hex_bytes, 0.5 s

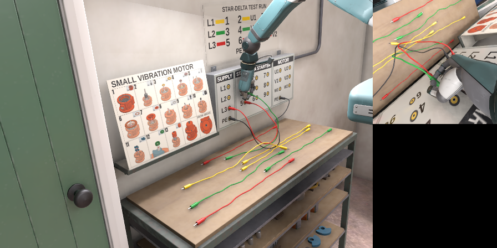R 258 361 1357, 28 75 60, -59 62 -51, 0, tips 19 35 106, 19 56 108, 7 45 62. Camera 1472, -3 33 94, 100 9 0

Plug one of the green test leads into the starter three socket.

7E87F97BE8167AC801FFF80384B7D08157C17D1800800800
